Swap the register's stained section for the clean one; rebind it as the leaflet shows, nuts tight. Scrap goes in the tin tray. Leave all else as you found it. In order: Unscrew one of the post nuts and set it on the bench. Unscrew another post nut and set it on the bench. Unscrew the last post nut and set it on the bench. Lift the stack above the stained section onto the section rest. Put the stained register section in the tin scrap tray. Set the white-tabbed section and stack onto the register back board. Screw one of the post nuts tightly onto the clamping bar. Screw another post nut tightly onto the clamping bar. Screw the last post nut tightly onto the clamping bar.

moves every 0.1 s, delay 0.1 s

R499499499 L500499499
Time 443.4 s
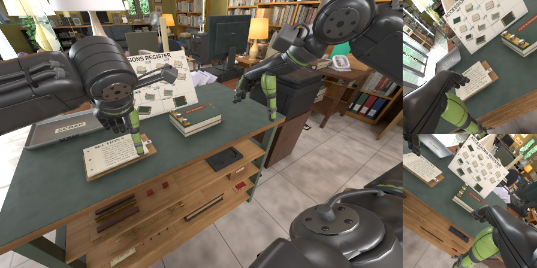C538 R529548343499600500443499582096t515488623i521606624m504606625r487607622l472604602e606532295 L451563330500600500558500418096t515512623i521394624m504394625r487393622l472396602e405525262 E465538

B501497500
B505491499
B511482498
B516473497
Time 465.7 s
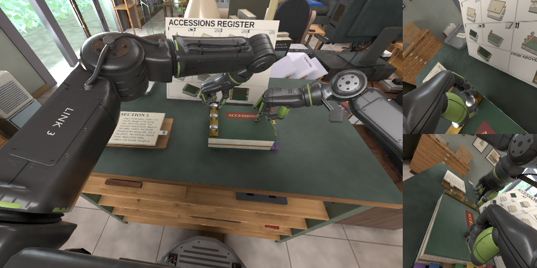C549 R542589346466593512412464531000t521544580i517548625m506544575r490540566l480534561e614569272 L507586361502600502589499454015t516468624i524440625m506437625r490457556l478458551e460532317 E507549

hold
L498499498499500501500t500477491i498508497m500513494
L497499496498502502500t500490497i499504499m500506498
L497499496499508501500t500501500i500499500m500499500
L497499497499516501500t499503500i500498500m500497500
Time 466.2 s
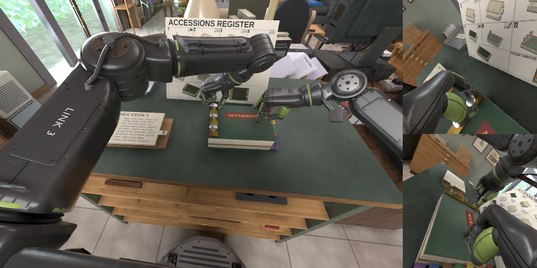C549 R542589346466593512412464530000t521544580i517548625m506544575r490540566l480534561e614569271 L507586361500600501586500449017t517469624i524438625m505437625r490457556l478458551e458531317 E507549

L498499498499532500500t498504500i500497500m500496500
L498499499500548500500t499503500i500497500m500496500e458489503
L498500498500555500500m500499500
L499500498500556500500i500499499
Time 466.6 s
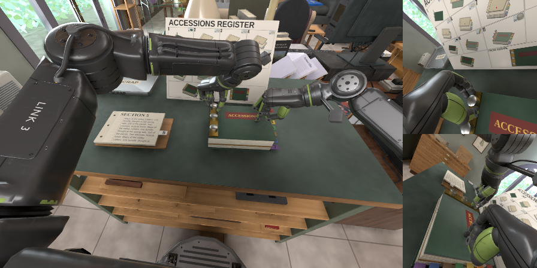C549 R542589346467593512412464531000t521544580i517548625m506544575r490540566l480534561e615569272 L507586360500600500540501408025t516473624i524434625m505433625r490457556l478458551e442528319 E507549

L499500499499556500500e449504497
L499500499499555500500i500501500
L499499499500551499500e460511495
L499499500500547499500e468508494
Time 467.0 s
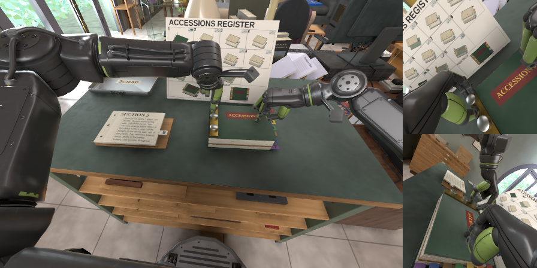C549 R543589346467593512412464531000t521544580i517548625m506544575r490540566l480534561e615569272 L507586360499600500462500408026t516474624i524433625m505433625r490457556l478458551e423531317 E507549

L499499500500545499500
L499499500499541499500i499502499
L499500501499540499500
L499500501500540499500e503515504
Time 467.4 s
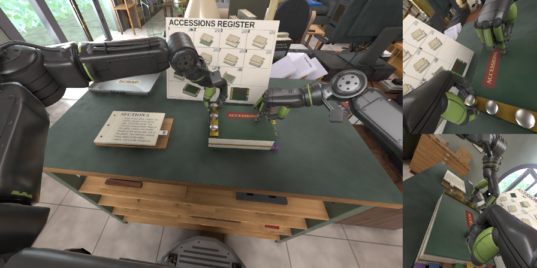C549 R543589346467593512412464531000t521544580i517548625m506544575r490540566l480534561e615569272 L507586360499600500414499449026t516474624i524435625m505432625r490457556l478458551e417538317 E507549

L499499501500540499500m500502499
L500499501500541500500i501500500
L499500501500545500500
L499499501501550500500
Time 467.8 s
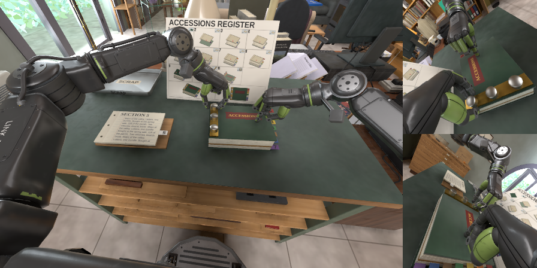C549 R543589346467593512412464531000t521544580i517548625m506544575r490540566l480534561e615569272 L506586361499600500400499509025t516474624i524435625m505433625r490457556l478458551e425545320 E507549

L500499501501548499500i500499500e549502507
L500500501500543500500
L499499501501537501500t499501500i499498501m500499501r500502502l500501501
L500500500500524501500m501498501r500502506l501502505
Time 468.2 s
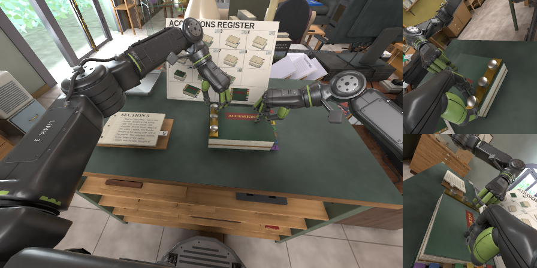C549 R542589346466593512412464531000t521544580i517548625m506544575r490540566l480534561e615569271 L506586361500600500426500568026t516474624i524434625m505434625r490458556l478458551e447546322 E507549

L499499500500509501500r500500505l500502504
Li500499500r500500503l501502504
L498499500501500500500r500500502l501501504
Lr500500502l501500504
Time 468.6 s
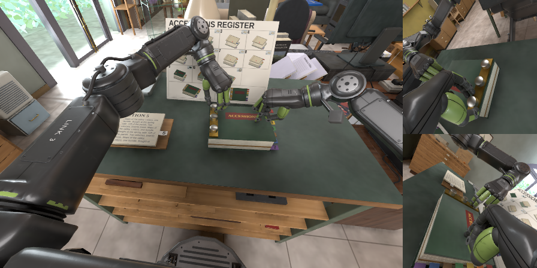C549 R542589346466593512412464531000t521544580i517548625m506544575r490540566l480534561e615569271 L506586361500600500432500573028t515475624i524432625m506432625r490459562l479461556e451545321 E507549

Lr500500502
Lr500500502l500500502
Lr500500502
L499500500
L499500501r500501501
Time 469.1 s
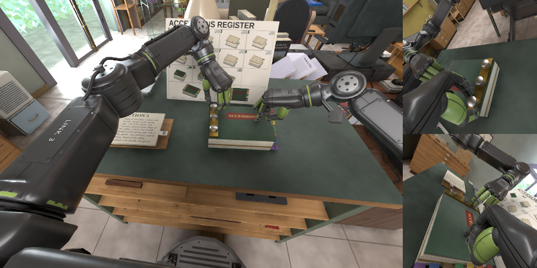C549 R542589346466593512412464531000t521544580i517548625m506544575r490540566l480534561e615569271 L506586361500600500432500573028t515475624i524432625m506432625r490459565l479461560e451545321 E507549

Lr500501501
hold
hold
Lt500495500i500505500m500505500
L499500500500499500500
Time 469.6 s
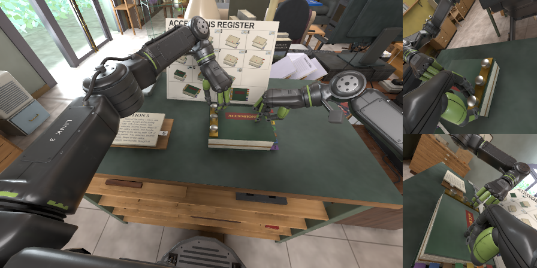C549 R543589346466593512412464531000t521544580i517548625m506544575r490540566l480534561e615569271 L506586361500600500432500573026t515474624i524433626m506433625r490460566l479461560e452545321 E507549

Lt500495500i500505500m500505500
L499500501500498500500t500498500i500501500m500501500
L498499500500492500500t500494499i499504499m500503499r500500499l500500499
L498499500500484500500t501487496i499507498m500506497r500500497l500500497
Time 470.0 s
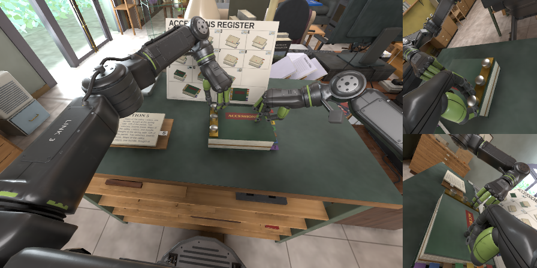C549 R542589346466593512412464531000t521544580i517549625m506544575r490540566l480534561e614569272 L506587361500600500428500569020t515470625i524436626m506436626r490460566l479461560e449546321 E507549

L498500499500472500500t502482494i499510497m500509496l501500497
L499499499500460500500r500500497e445500497
L499499498500454499500t503483494i498511496m500510496r500500497l501499497
L499499497500451499500i498511497e452486491
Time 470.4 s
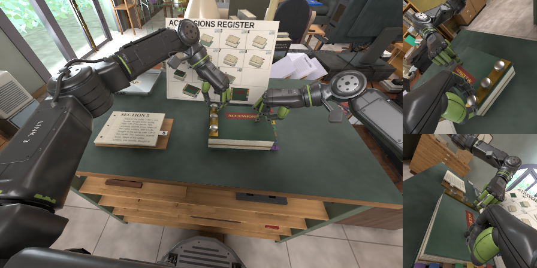C549 R543589346466593512412464531000t521544580i517548625m506544575r490540566l480534561e615569271 L506586361499600501403499523017t514468624i524437625m506437625r490460562l479461556e429546321 E507549

L500499498500452499500r500500497l500500498
L500499498500457499500i498510497r500499497l500500498e476474490
L500499498500460499500
L500500498500461500500t505482495r500499498l500499498
